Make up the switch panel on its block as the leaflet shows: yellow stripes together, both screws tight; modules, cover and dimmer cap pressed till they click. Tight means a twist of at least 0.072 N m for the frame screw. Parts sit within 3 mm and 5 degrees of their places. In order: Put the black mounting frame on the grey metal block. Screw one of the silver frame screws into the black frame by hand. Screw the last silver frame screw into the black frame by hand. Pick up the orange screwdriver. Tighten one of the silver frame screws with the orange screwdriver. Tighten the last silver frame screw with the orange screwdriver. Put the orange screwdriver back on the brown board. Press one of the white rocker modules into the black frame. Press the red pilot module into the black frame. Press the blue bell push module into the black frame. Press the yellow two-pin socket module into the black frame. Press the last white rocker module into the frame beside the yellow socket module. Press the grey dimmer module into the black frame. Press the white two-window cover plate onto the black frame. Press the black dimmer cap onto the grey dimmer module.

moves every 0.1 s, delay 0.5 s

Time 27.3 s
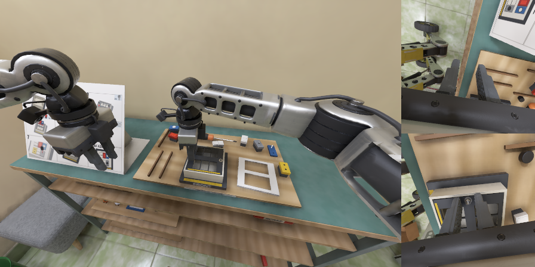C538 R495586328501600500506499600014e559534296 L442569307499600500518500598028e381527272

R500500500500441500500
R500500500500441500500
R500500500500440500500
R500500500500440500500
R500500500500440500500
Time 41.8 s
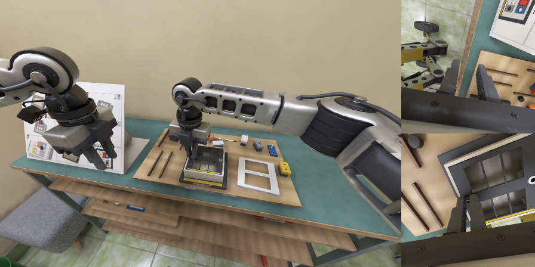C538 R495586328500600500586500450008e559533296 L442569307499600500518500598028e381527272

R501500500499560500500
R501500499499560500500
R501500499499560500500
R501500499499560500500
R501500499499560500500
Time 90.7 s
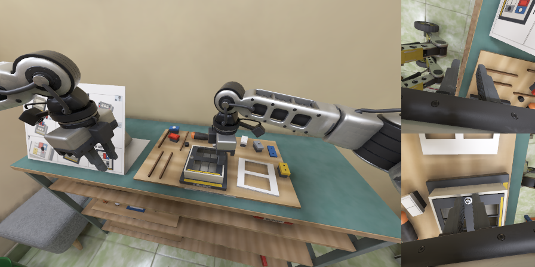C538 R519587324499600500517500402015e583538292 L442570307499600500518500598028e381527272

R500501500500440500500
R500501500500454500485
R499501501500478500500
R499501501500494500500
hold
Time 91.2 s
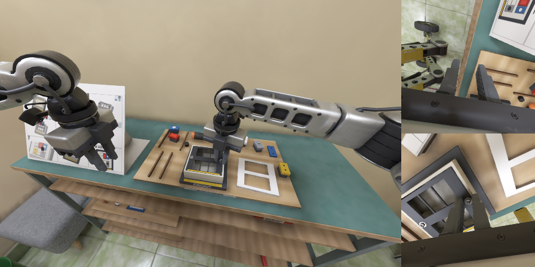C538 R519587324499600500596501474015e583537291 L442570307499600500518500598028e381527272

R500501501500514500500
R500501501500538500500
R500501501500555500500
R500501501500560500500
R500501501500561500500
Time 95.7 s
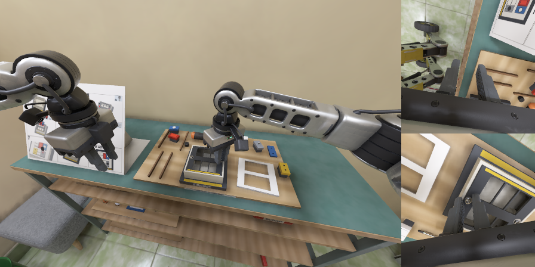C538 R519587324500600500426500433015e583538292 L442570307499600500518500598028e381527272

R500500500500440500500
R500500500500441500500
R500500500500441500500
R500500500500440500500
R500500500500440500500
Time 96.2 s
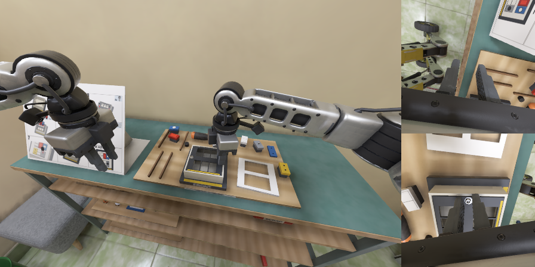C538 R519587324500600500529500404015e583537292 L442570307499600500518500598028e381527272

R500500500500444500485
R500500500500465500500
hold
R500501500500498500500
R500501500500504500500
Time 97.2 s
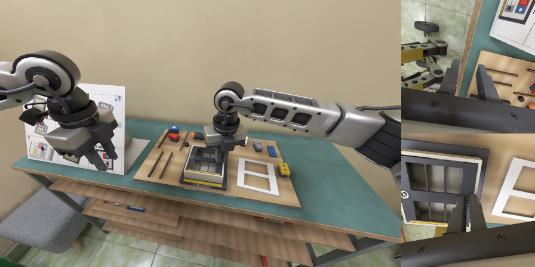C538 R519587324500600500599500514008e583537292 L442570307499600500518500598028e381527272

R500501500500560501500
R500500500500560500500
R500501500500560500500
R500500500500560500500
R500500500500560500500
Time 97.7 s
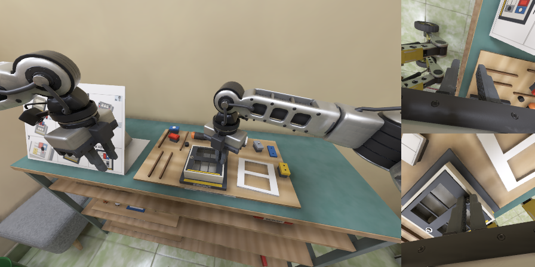C538 R519587324500600500564500423008e583537291 L442570307499600500518500598028e381527272

R500500500500560500500
R500500500500560500500
R500500500500560500500
R500500500500559500500
R500501500500559501500
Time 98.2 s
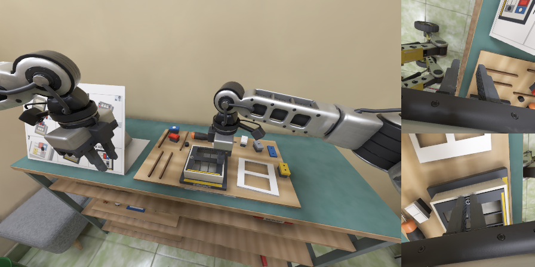C538 R519587324500600500458500409008e583538291 L442570307499600500518500598028e381527272

R500500500500560500500
R500500500500560500500
R500500500500560500500
R500500500500560500500
R500500500500560500500
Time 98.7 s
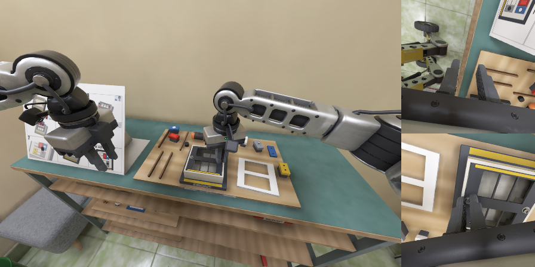C538 R519587324500600500400500498008e583539291 L442570307499600500518500598028e381527272

R500500500500560500500
R500500500500556500500
R500500500500535500500
hold
R500500500500502500500
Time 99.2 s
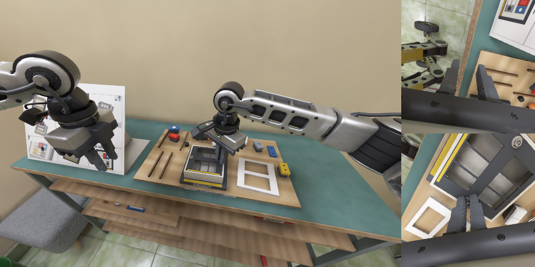C538 R519587324500600500455500590008e583540292 L442570307499600500518500598028e381527272

hold
hold
R500500500500500500515
R500500500500500500507
R500501500500496500500
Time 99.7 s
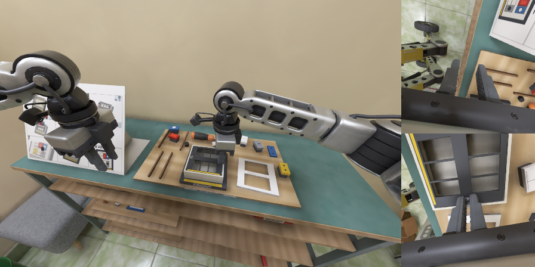C538 R519587324500600500508500600008e582541291 L442570307499600500518500598028e381527272

R500500500500475500500
R500500500500452500500
R500500500500442500500
R500500500500440500500
R500500500500440500500
R500500500500440500500
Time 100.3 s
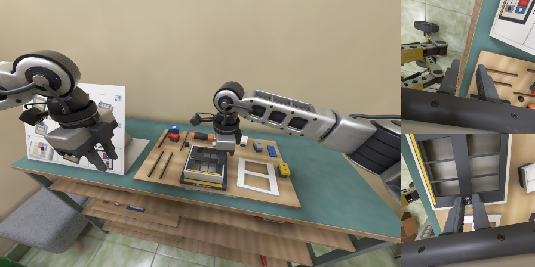C538 R519587324500600500501500600014e583541292 L442570307499600500518500598028e381527272

R500500500500440500500
R500500500500441500500
R500500500500441500500
R500500500500440500500
R500500500500440500500
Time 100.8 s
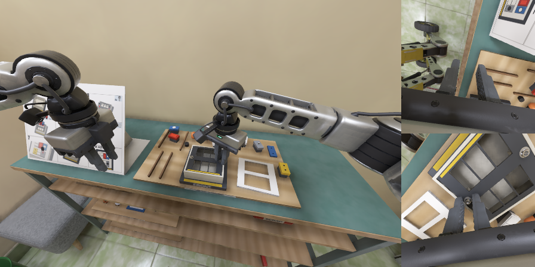C538 R519587324500600500412500547015e583539292 L442570307499600500518500598028e381527272

R500500500500440500500
R500500500500440500500
R500500500500440500500
R500500500500440500500
R500501500500445500485
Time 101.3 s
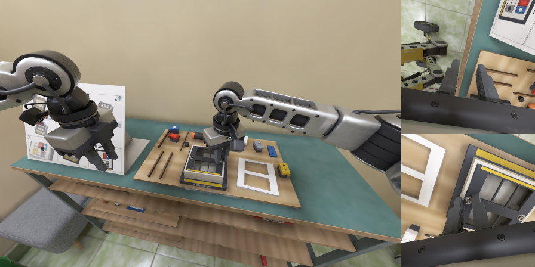C538 R519587324500600500419500441015e583538292 L442570307499600500518500598028e381527272

R500501500500466500500
R500500500500487500500
hold
R500500500500504500500
R500500500500526500500
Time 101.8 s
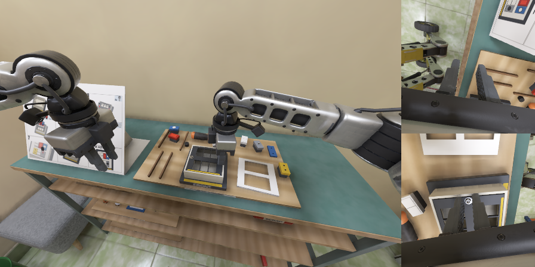C538 R519587324500600500517500402015e583537292 L442570307499600500518500598028e381527272

R500500500500548500500
R500500500500558500500
R500500500500559500500
R500500500500560500500
R500500500500560500500
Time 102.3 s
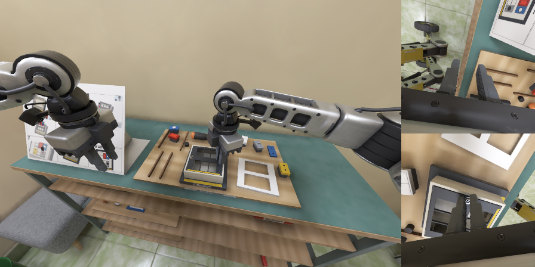C538 R519587324500600500531500405008e583537292 L442570307499600500518500598028e381527272

R500500500500560500500
R500500499500560500500
R500500499500559500500
R500500499500559500500
R500500499500560500500
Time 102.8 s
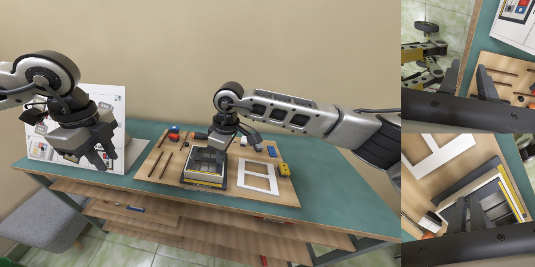C538 R519587324500600500430500428008e583538292 L442570307499600500518500598028e381527272

R500500499500560500500
R500500499500560500500
R499500499500560501500
R499500500500560501500
R500500500499556500500
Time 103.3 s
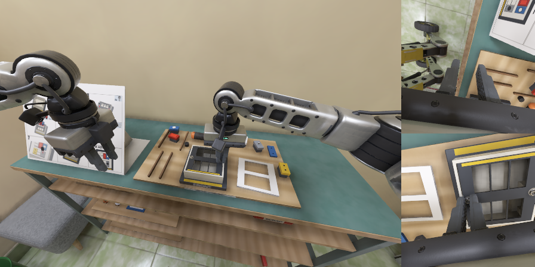C538 R519587324500600500405500532008e583539291 L442570307499600500518500598028e381527272

R500501500499535500500
R500500500500513500500
hold
hold
R501499500500500500515 L508501507500493501514
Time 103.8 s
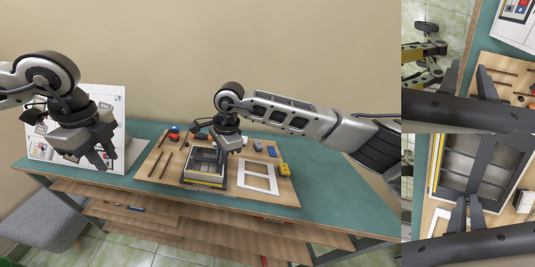C538 R519587324500600500486500599008e583541291 L442570307499600500518500598028e381527272

R501495500500500500510 L516501515500486502500
R501486500500499500500 L523502521500477504500
R502478499500495500500 L527503525500470505500
R511472494500486500500e511481497 L529503526499466506500
R522469488500476500500e523473491 L529502526499464506500e536487535
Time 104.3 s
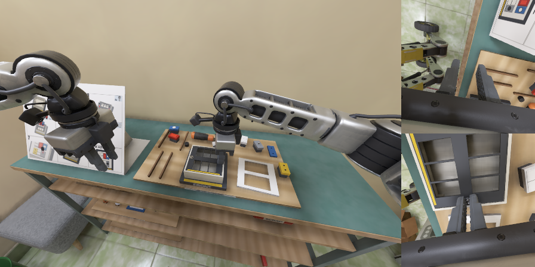C538 R519587324500600500507500600007e583541292 L443570307499600500516500599028e382526274

R532474482500468500500e532479485 L528502525498463505500e536488530
R538483478500465500500e536484480 L526502524498463505500
R539492478500464500500e537487476 L525503522497463505500
R538495479500464500500 L524502522496463504500
R536497479499463499500 L523502522495463503500
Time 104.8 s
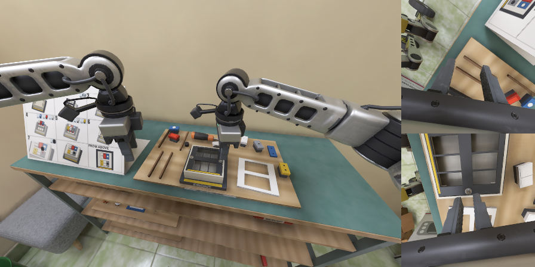C538 R522576322500600500493500600017e588532290 L456571320491600496466501594042e398520293

R535498480499463499500 L523502521495464502500
R534498481500464500500 L523502521495464502500
R533497481500464500500 L523502521495463501500
R533497481499463500500 L524502521495463500500
R533498481499463499500 L523502522495463499500
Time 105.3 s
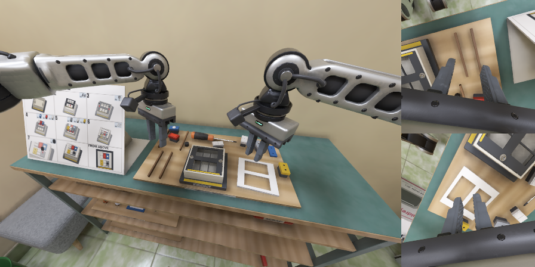C538 R542569311500600501433499574017e607528277 L470572333489598482413500549042e416518305

R534498481500463499500 L524502522495463498500
R534497481500463500500 L524502522495463497500
R536497480500464500500 L525503523495464497500
R537498480500464500500 L526505524496464496500
R539498479500463500500 L528508525497463495500
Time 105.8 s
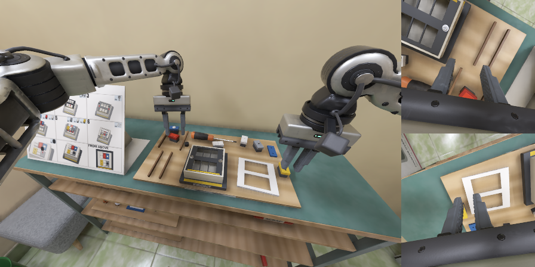C538 R561568300500600500401500514017e621531261 L483573344505595469402499482042e430521311

R540499477499464499500 L527512525497464495500e506507501
R537502478499469499500 L523518521498468495500e501507501
R532505482500475500500 L518523517499473496500
R523508487500482500500 L510522510500481497500
R514509493500488500500 L503518504500489498500
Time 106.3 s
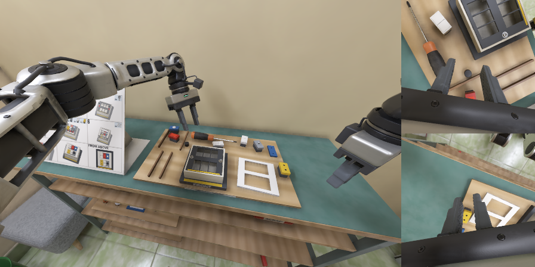C538 R580566289499600501415500448017e630533238 L497575357532591473436499423042e437526313

R506507497 L500510501
L500504500
hold
hold
L499507501500501500500
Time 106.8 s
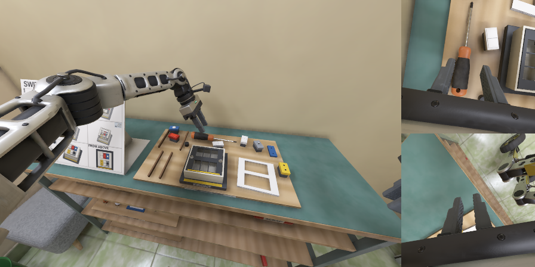C538 R597569280499600500448500415017e632533219 L506585366548587490480500402042e437530313

L499515503500502500500
L500519503
L500518501
L500516500
L500513500
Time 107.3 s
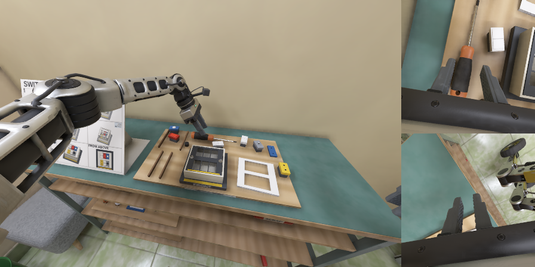C538 R598570279500600500450500413017e632533218 L506588366549587491482500402042e437531314

L500508500
L500504500
hold
hold
L500501500500500500460
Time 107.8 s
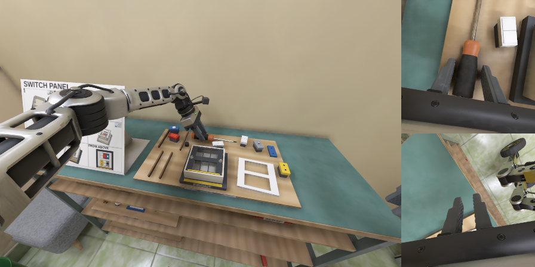C538 R598570279500600500450500413017e632533218 L506597367549587490481500402042e439536314

L500501500500500500460
L500501500500500500490
L500501500500500500490
L500501500500500500490
hold
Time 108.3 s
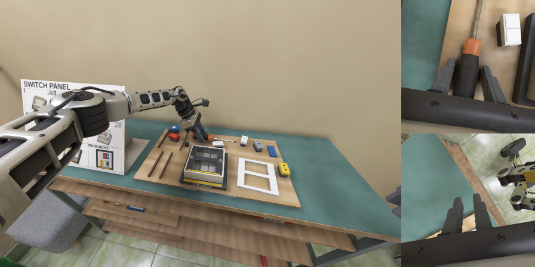C538 R598570279500600500450500413017e632533218 L506598367549587490481500402033e439537314

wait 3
L500490500
L500478500500500501500
L499462501501502504500
L495453500502505509500
L488448497504509516500
L483449493507512524500
L483451489510515529500
L487455486512516531500
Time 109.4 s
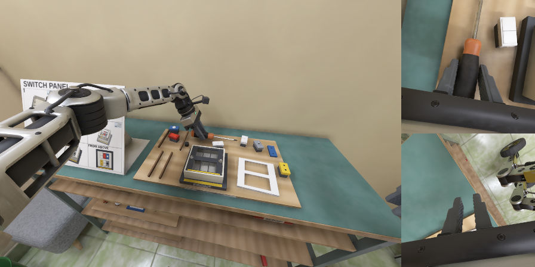C538 R598570279500600500450500414017e632533218 L506592367547588490480500402032e439532314

L491460483514517531500
L496464479516517530500
L499468473518516529500
L500472467520516528500
L498479460521516526500e509461473
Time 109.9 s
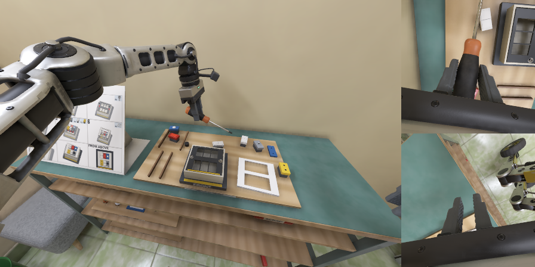C538 R598570279500600500450500414017e632533218 L499565363508600497460500408032e448510310

L495485455521516523500
L492494458518513519500
L491502464515510514500
L494508476510506509500
L497510487505503505500
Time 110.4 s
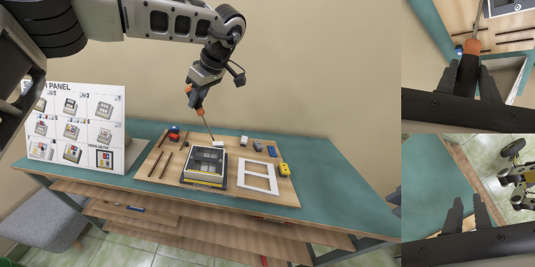C538 R598570279500600500450500413017e632533218 L497547349460585535434500425032e454489299

L499508495
hold
L500500499500500500500
hold
hold
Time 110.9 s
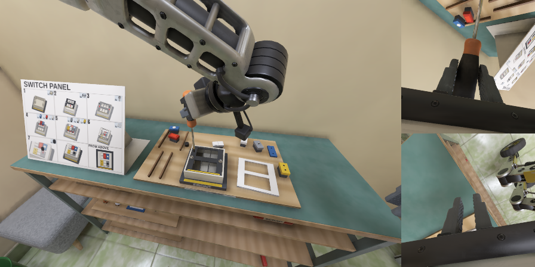C538 R598570279500600500450500413017e632533218 L494547331450557565420499439032e459481290

hold
L500502501
L499505502500501499500
L499507502
L500508501
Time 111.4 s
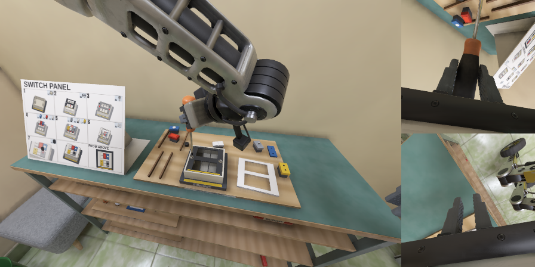C538 R598570279500600500450500413017e632533218 L494548330450556566420499440032e459481290

hold
L500505500
hold
hold
L500502500
L500499500
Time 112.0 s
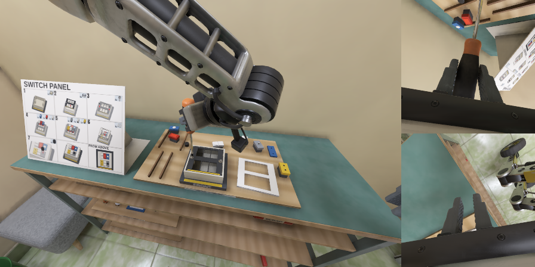C538 R598570279500600500450500414017e632533218 L494550330450556567420500440032e460482292

L500495500
L500493500
L500497499
L500502499
L500503499499500500500
hold
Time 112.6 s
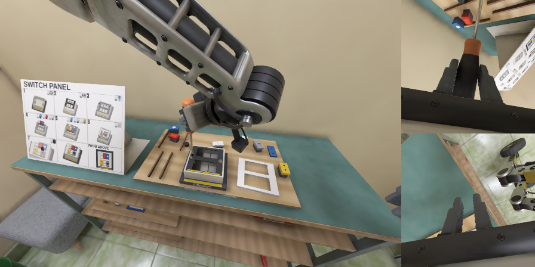C538 R598570279500600500450500414017e632533218 L493549330451556566420499441032e459481291

hold
L501500500501500501500
L500500500502499501500
L500504500
L500507500
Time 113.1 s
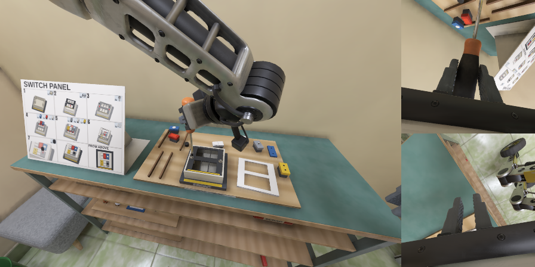C538 R598570279500600500450500414017e632533218 L493549330451557566420499440032e458481291

L500505500
hold
hold
L500504501499504500500
L500504501499511500500
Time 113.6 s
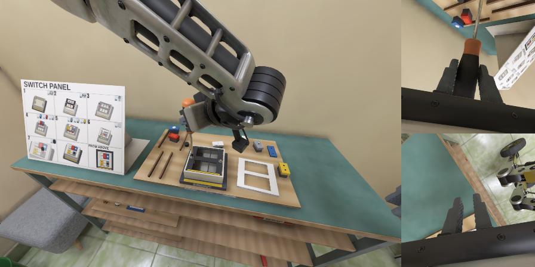C538 R598570279500600500450500413017e632533218 L494550330450555566420500440032e460482291

L501504501499515500500
L501503500499516500500
L500503500499516500500
L500503501498516500500
L500503501498516500500
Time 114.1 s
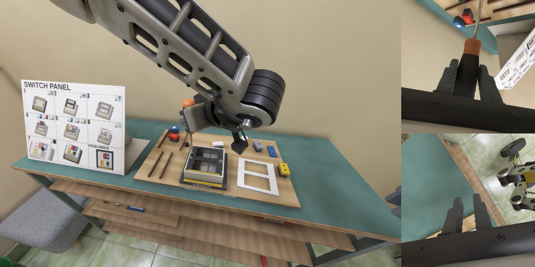C538 R598570279500600500450500413017e632533218 L494550330454555570416500446032e458481291

L500503500499516500500
L501503499499517501500
L501503499499517501500
L501503501498516501500
L500503501498516501500
